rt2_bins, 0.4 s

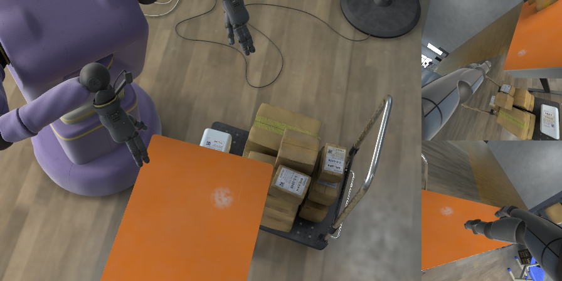R 575 -37 1048, 0 0 -100, 100 0 0, 65, tips 67 33 95, 26 114 98, 7 114 98. L 408 391 1013, 0 0 -100, -100 0 0, 26, tips 52 -88 64, 26 -130 84, 7 -130 84. Camera 1188 -223 2316, -36 26 -90, 53 85 3

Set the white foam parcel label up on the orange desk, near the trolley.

0 128 128 128 128 128 128 183 115 144 119 128 132 124 128 132 124 128 128 128 128 128 128 174 127 128 128 128 128 128 128 128 128
